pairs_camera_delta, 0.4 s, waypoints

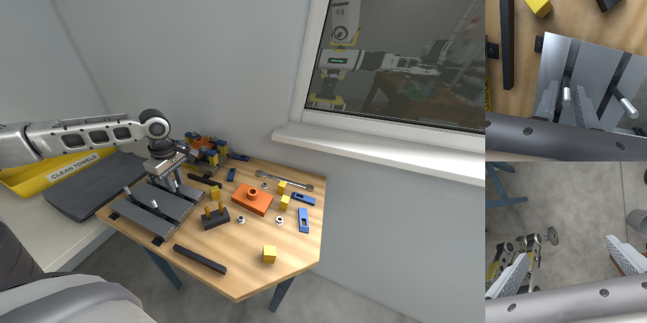R 477 236 107, 0 79 62, 87 31 -39, 110. L -214 74 519, 0 79 61, -42 56 -72, 24. Base. Camera 457, 0 -79 -61

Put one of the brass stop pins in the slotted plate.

R: position x=-1 y=+1 z=+0 | L: position x=+30 y=-35 z=-53 rotation rx=+0.1 ry=+4.5 rz=+3.4 grip=+4 | base forward=+0 left=+0 turn_left=+0.0
